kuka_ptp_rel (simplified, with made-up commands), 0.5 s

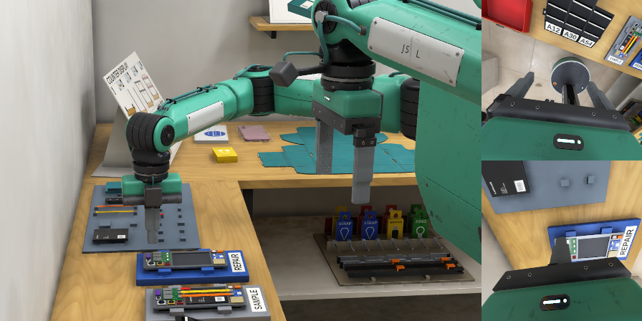R joints 86 55 -89 97 87 -87 138, 605 -326 59, 0 0 -100, -100 9 0, 0. L joints 126 48 -95 115 121 -100 69, 448 203 333, 0 0 -100, 0 -100 0, 110. Torso joints 545. Camera 845 1102 649, -27 -92 -29, -96 27 1

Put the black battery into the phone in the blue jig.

R: PTP_REL {A1 -0.33, A2 0.64, A3 0.70, A4 -3.70, A5 0.07, A6 -0.57, A7 -24.59}
R: GRIP(67.6)
